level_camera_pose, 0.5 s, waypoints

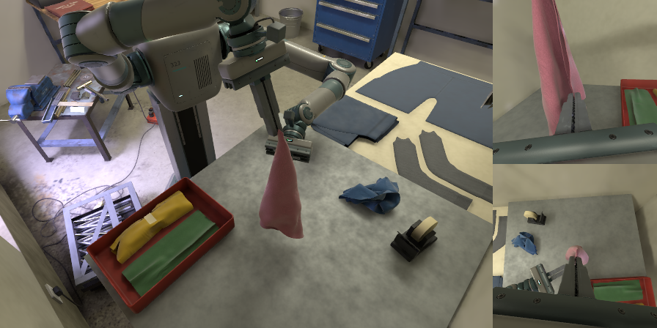R 37 440 509, 27 93 -26, -82 8 -56, 3. L 43 673 523, -33 22 -92, -94 1 34, 2. Base. Camera 887, -4 73 68, 100 5 0
R509610377527593474418508444003 L511668381467522408406501534002 B500500500

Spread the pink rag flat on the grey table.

R507610376527592473411513456000 L516665386468534412407508536006
